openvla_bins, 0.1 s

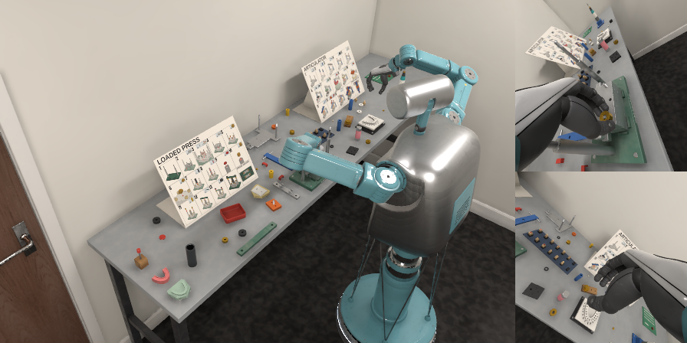R 529 -365 2124, 0 76 65, -75 -42 50, 29, tips 15 25 124, 23 69 125, 7 69 125. L 252 -24 2044, 1 76 65, -30 62 -73, 20, tips 18 -30 124, 24 -65 125, 6 -65 125. Base. Camera 1388, 0 -76 -64

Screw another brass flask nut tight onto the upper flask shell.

128 128 128 128 128 128 77 128 128 128 128 128 128 128 128 128 128 128 128 128 128 128 62 128 130 128 128 128 128 128 128 128 128 128 128
